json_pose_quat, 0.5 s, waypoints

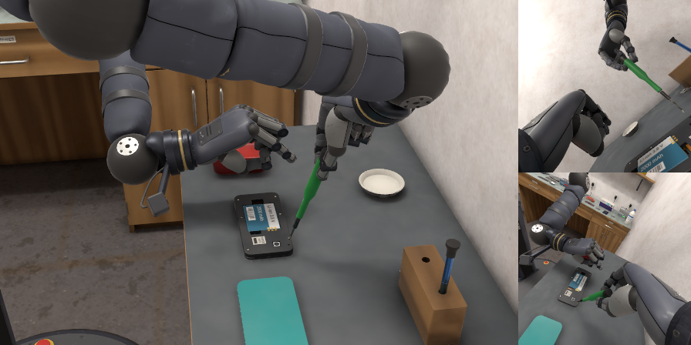R 537 -153 1026, -23 2 -97, -16 99 6, 2, tips 16 36 125, 16 62 125, 7 45 63, -10 43 56, -21 40 52. L 490 -36 961, 83 26 -49, -51 2 -86, 0, tips 21 -44 81, 17 -48 124, 6 -44 74, -10 -40 66, -23 -38 60. Base. Camera 509 -868 1489, -6 83 -56, 100 7 -1
{"right": {"position": [0.537, -0.153, 1.026], "rotation": [0.116, 0.081, -0.990, -0.019], "gripper": 0.002, "thumb": [0.016, 0.036, 0.125], "index": [0.016, 0.062, 0.125], "middle": [0.007, 0.045, 0.063], "ring": [-0.010, 0.043, 0.056], "little": [-0.021, 0.040, 0.052]}, "left": {"position": [0.490, -0.036, 0.961], "rotation": [0.430, -0.649, 0.570, -0.264], "gripper": 0.000, "thumb": [0.021, -0.044, 0.081], "index": [0.017, -0.048, 0.124], "middle": [0.006, -0.044, 0.074], "ring": [-0.010, -0.040, 0.066], "little": [-0.023, -0.038, 0.060]}, "base": [0.000, 0.000, 0.000]}

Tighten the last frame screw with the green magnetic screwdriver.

{"right": {"position": [0.556, -0.162, 1.018], "rotation": [0.198, -0.079, -0.977, -0.018], "gripper": 0.000, "thumb": [0.016, 0.045, 0.121], "index": [0.017, 0.052, 0.122], "ring": [-0.010, 0.042, 0.056], "little": [-0.020, 0.040, 0.052]}, "left": {"index": [0.017, -0.048, 0.125], "middle": [0.006, -0.044, 0.075]}}
